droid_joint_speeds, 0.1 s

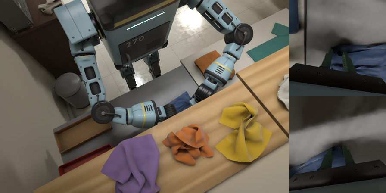R joints 73 17 -94 82 47 -70 75, 491 -59 26, 28 -1 -96, 0 -100 1, 30. L joints 76 31 -98 92 64 -70 67, 431 142 22, 3 0 -100, -1 -100 0, 30. Torso joints 498. Base. Camera 610 -234 1045, -35 13 -93, 47 88 -6

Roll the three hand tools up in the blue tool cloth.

[0.00, 0.00, 0.00, 0.00, 0.00, 0.00, 0.00, 0.77, 0.00, 0.00, 0.00, 0.00, 0.00, 0.00, 0.00, 0.77, 0.000, 0.000, 0.000, 0.00]
